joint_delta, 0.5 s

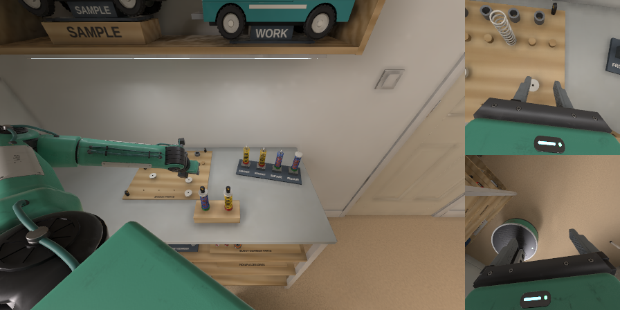R joints 12 78 -16 125 -102 93 -142, 413 -428 146, 0 0 -100, 0 -100 0, 110. L joints 72 84 -100 120 42 -58 -102, 499 484 73, 46 20 -87, 40 -92 0, 47. Torso joints 661. Base. Head 31 41. Camera 125 43 660, 64 38 -66, 51 -86 0

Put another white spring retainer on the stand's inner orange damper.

L478517490489479538501500 B500500500 E499500
